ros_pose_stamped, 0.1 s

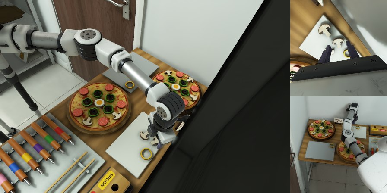R 822 -344 44, -1 0 -100, 26 -97 0, 48. Base. Camera 669 -612 674, 17 59 -79, 98 -14 11
pose: {position: {x: 0.8218, y: -0.3441, z: 0.0439}, orientation: {x: -0.991, y: -0.132, z: 0.005, w: 0.002}}
gripper: {position: 0.0482}
base: {forward: 0.0000, left: 0.0000, turn_left: 0.000}

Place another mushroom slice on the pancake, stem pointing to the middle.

pose: {position: {x: 0.8236, y: -0.3434, z: 0.0287}, orientation: {x: -0.991, y: -0.133, z: 0.005, w: 0.002}}
base: {forward: 0.0001, left: 0.0000, turn_left: 0.000}
